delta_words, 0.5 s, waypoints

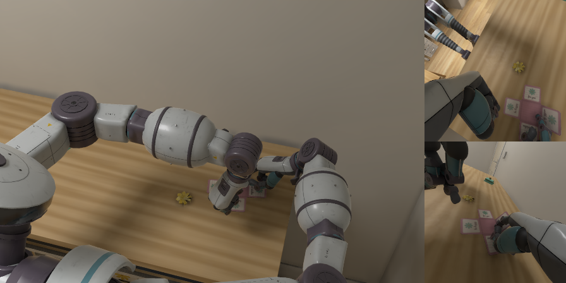R 198 1230 1070, -13 99 -6, -76 -6 65, 0, tips 44 96 117, 41 138 148, 7 49 80. L 103 1141 966, 41 80 44, 68 -59 44, 0, tips 30 -55 100, 26 -60 154, 8 -54 93. Base. Camera 2055, 2 69 73, 100 -3 0

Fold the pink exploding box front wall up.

R down 4 tipnear 1 tipright 1t500500500i498497502m500500500 L right 4 down 70 near 4 ccw 2t501500500i500501500m500500500 B500500500
